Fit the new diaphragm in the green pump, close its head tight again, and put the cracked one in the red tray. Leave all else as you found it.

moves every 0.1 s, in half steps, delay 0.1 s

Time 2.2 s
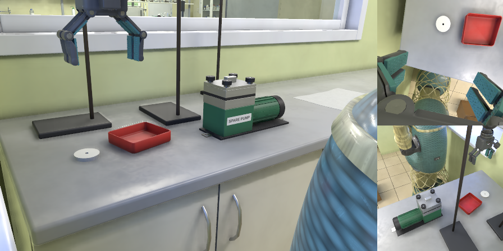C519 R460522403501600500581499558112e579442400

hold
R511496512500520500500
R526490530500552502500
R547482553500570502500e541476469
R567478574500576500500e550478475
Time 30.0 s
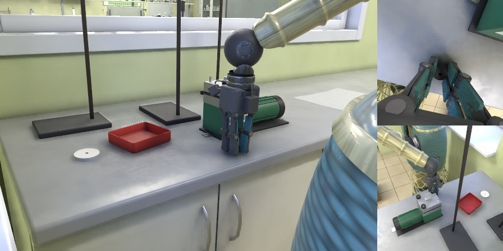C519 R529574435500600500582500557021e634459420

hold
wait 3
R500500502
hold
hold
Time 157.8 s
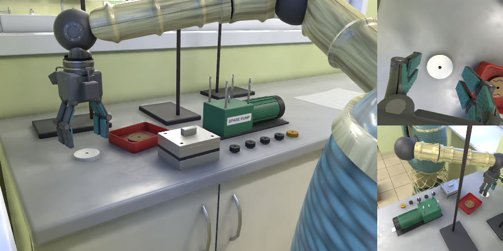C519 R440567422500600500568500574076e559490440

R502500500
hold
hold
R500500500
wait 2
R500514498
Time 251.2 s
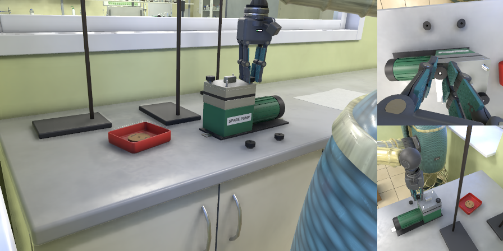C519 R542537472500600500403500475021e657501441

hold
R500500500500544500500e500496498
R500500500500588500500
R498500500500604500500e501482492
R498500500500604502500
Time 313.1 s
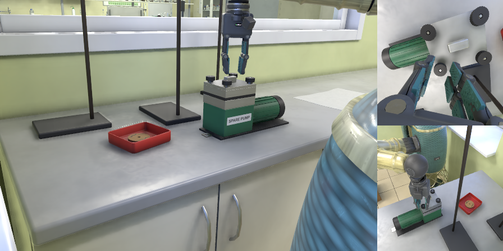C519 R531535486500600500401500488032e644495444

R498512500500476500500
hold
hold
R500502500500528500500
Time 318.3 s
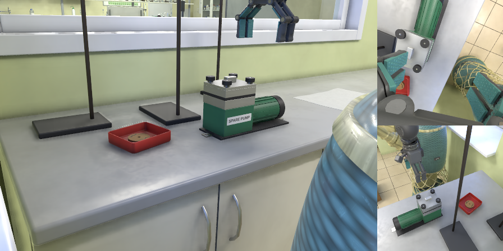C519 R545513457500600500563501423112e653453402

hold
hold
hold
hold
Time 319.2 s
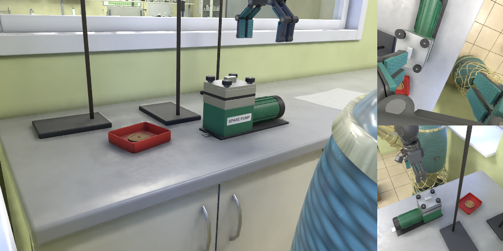C519 R545513457500600500563500422112e653453402

done
